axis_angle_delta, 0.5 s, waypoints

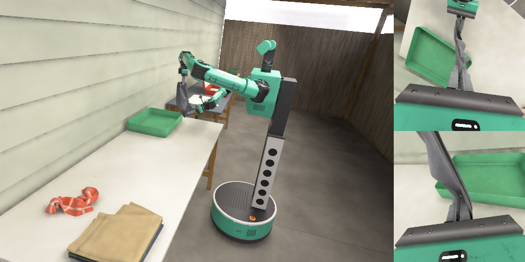R 608 -18 192, 84 32 -44, 36 -93 1, 4. L 655 51 451, 6 -10 -99, -40 91 -11, 6. Base. Camera 76 1769 845, 22 -89 -40, -95 -28 10

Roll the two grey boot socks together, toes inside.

right position: 0.0 0.0 0.0; rotation: 0.77 0.44 -0.46 0.1; gripper: 0.4
left position: -0.6 -0.2 1.0; rotation: 0.84 -0.20 -0.51 0.3; gripper: 0.5
base: 0.0 0.0 0.0
